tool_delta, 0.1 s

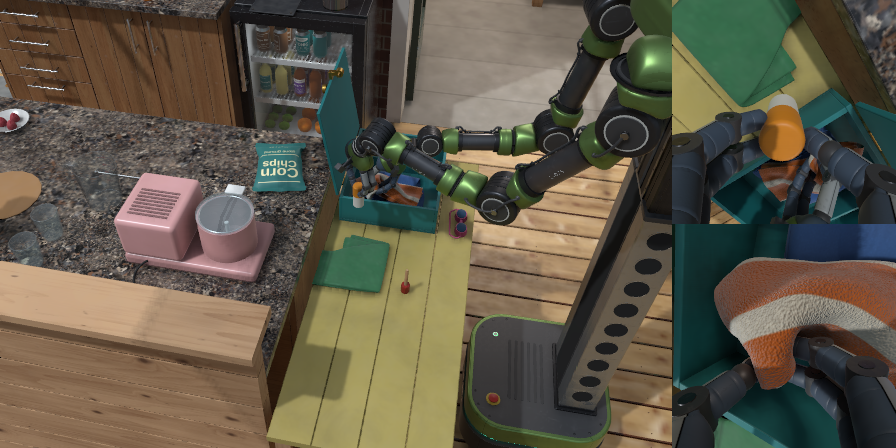R 118 1378 1504, -36 93 7, 92 35 16, 6, tips 0 -16 145, 12 8 146, -12 5 146. L 56 1258 1374, 0 100 0, -60 0 80, 24, tips 0 21 145, 12 -21 147, -12 -19 146. Base. Camera 1472, 0 72 70, 100 1 0

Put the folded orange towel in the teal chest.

R498504508506502500495t500529484i500480489m500477488 L500500500500500500486t500488496i500512496m500507498 B500500500
